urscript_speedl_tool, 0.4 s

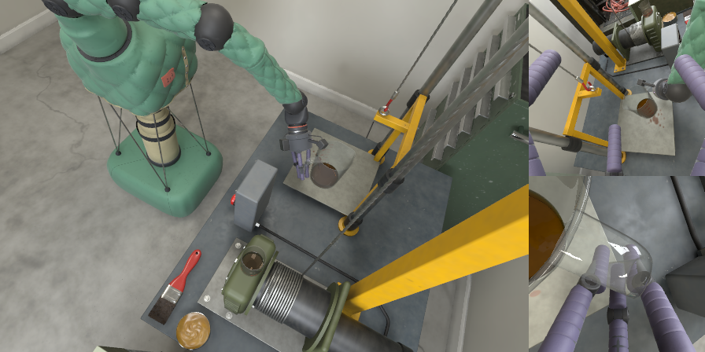R 229 867 534, 22 71 -67, -29 -60 -74, 16. L 245 384 841, -15 26 -95, -98 9 18, 102. Camera 964, 10 85 51, 99 -11 0

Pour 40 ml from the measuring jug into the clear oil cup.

speedl(in_tool([0.014, 0.035, -0.049, 0.00, 0.00, 0.00]), a=5) # right
rq_move(254) # right
speedl(in_tool([0.000, -0.001, 0.000, 0.00, 0.00, 0.00]), a=5) # left
rq_move(0) # left
